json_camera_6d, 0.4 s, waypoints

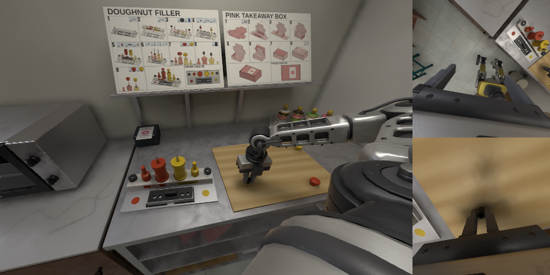R 170 169 552, 0 81 59, 99 -7 10, 18. L -335 4 29, 0 81 59, 79 -36 49, 110. Base. Head -38 36. Camera 489, 0 -81 -59
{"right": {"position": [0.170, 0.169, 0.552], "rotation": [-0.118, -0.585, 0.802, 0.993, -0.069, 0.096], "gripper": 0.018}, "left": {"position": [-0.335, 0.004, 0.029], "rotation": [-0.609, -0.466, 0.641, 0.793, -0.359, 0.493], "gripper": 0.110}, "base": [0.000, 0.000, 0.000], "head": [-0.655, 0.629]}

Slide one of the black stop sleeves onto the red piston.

{"right": {"position": [0.078, 0.096, 0.499], "rotation": [-0.118, -0.587, 0.801, 0.993, -0.069, 0.096], "gripper": 0.000}, "left": {"position": [-0.335, 0.004, 0.029], "rotation": [-0.609, -0.466, 0.641, 0.793, -0.359, 0.493], "gripper": 0.110}, "base": [0.000, 0.000, 0.000], "head": [-0.654, 0.628]}
